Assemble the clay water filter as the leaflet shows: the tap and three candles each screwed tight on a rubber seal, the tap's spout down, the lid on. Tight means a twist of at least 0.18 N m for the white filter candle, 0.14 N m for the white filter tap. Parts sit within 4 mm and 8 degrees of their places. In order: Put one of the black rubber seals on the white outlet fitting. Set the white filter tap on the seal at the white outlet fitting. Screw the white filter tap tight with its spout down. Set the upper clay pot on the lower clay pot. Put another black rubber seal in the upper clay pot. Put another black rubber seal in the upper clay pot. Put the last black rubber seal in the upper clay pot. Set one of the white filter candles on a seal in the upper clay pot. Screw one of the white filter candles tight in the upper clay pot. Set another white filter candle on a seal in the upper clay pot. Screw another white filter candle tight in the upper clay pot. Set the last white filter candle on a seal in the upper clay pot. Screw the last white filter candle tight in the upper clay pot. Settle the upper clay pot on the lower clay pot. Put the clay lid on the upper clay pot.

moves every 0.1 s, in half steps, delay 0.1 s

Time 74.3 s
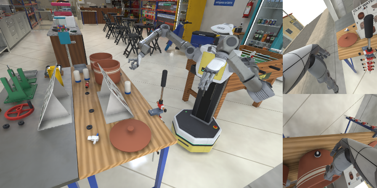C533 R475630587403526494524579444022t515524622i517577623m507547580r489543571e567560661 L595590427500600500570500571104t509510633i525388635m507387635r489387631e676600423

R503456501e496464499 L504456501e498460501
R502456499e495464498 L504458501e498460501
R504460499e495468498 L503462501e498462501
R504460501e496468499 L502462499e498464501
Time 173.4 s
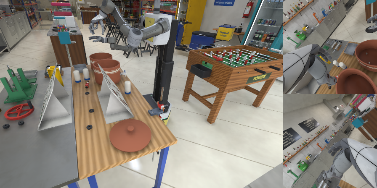C533 R365594674430509429429484568063t512510634i525591636m507588635r489543571e480628739 L410559579500600499599499488063t512488634i526409636m506409635r490457572e492552525

R522516509545450518500t501509500i500495500m500495500 L484590561503562501500t500498500i500501500m500501500
R522514507547448517500t500503500i500495500m500497500 L485590559503560501500t501487499i499506499m500506499r500500498
R521514505547448517500t500503500 L485592559502560499500t500501500i500503500m500502500r499500500
R520514503547450517500i500498500 L483590559503560501500t500498500i500505500m500504500
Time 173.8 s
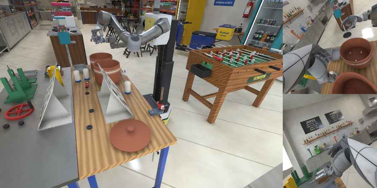C533 R371598674457529415415456528048t513518634i525583636m507581635r489543571e479615763 L406579592501600499583499445045t514478634i525417635m506417635r490456571e491564529

R520514503547450517500t501511498i500495499m500495498r500500498 L484590561501560502500t500492498i500506499m500505499r500500499
R522514503545450518500t500502500i500499500m500499500r500500501 L486588561501562502500t500501500i500501500m500501500r500500501
R522512501545450518500m500501500r500500501e452438526 L485588559503562501500t500501500i500499500
R523512498547450517500e445434518 L486584556503558501500t499505501r500500501
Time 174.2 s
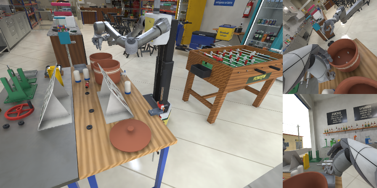C533 R376603675483554418420444480039t514523634i525579635m507579635r489543571e473601774 L402599605500600499550499413038t514475633i525421635m506421635r489457571e485571538

R523514498547450517500 L486574550501552502500
R523512498547450519500 L491558539501542502500
R525512497547450519500 L495540527500528500500
R526512495547450517500 L499522515500516500500
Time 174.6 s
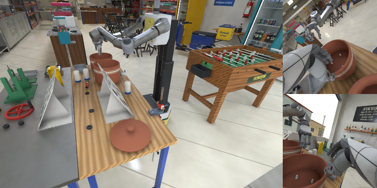C533 R381608675500578438444449435044t514521634i525580636m507581635r489543572e461587777 L398614616500600500516500401043t514479634i525419635m506420635r489457572e477575551

R528512494549450516500 L502510506
R526512495549450516500 L503502501
R524512496547450517500
R521512494544452516500
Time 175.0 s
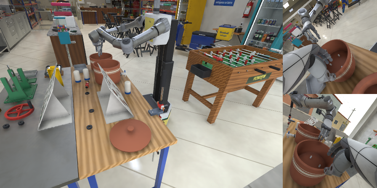C533 R387613676507595470479472406044t514521634i525580636m507581635r489543572e449572775 L398617617500600500511500401043t514479634i525419635m506420635r489457572e476575554

R519510495540460515500
R518506496532468512500
R516504498520478508500
R512502498510488505500
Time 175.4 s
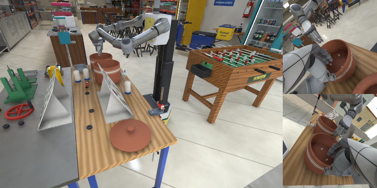C533 R390616676501600497508497400044t514521634i525580636m507581635r489543572e439564768 L398617617500600500511500401043t514479634i525419635m506420635r489457572e476575554

R508502499
hold
hold
L504498499
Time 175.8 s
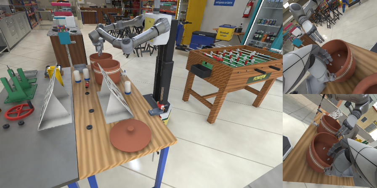C533 R391617676500600500511500401044t514521634i525580636m507581635r489543572e438563767 L398617617500600500511500401043t514479634i525419635m506420635r489457572e476575554

hold
hold
R504498499
hold
R506498498 L506496498
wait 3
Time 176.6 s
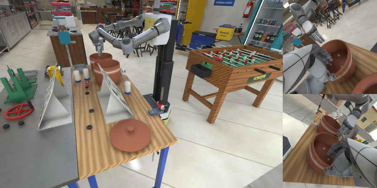C533 R392617676500600500511500401044t514521634i525580636m507581635r489543572e438563767 L398616617500600500512500401043t514479634i525419635m506420635r489457572e476576554

R500508494 L501508496500502500500
R497520491 L497520491
R496532489502500499500 L495532487
R495540487 L496540489499500503500
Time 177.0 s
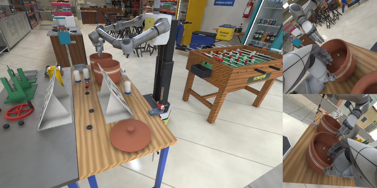C533 R391619675500600500511500401044t514521634i525580636m507581635r489543572e438565766 L398619616500600500511500401043t514479634i525419635m506420635r489457572e476576554

R499540492 L499542492
R503536497 L503538497
R502534499 L504534499
R502532499 L504532501500500500500
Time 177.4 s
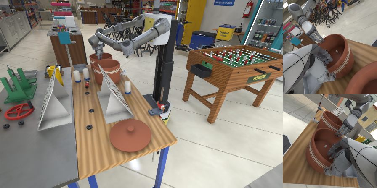C533 R390628674501600500511500401044t514521634i525580636m507581635r489543572e437569763 L396628615500600500511500401043t514479634i525419635m506420635r489457572e477580556

R504524499 L504526499
R504516499 L502518499
hold
hold
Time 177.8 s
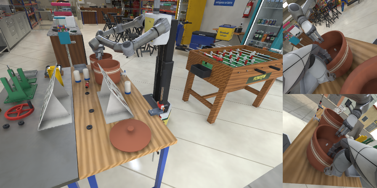C533 R390634674501600500511500401044t514521634i525580636m507581635r489543572e438572762 L396634615500600500511500401043t514479634i525419635m506420635r489457572e477582558

L504496499
hold
hold
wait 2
R502498499
